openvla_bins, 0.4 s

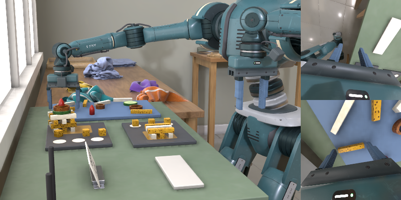R -329 21 1611, 0 98 19, 100 -2 8, 92. L 252 10 1058, 0 98 20, -98 5 -20, 50. Base. Camera 382, 0 -98 -20

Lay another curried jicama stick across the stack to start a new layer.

128 132 129 128 128 128 213 128 128 128 128 128 128 116 128 128 128
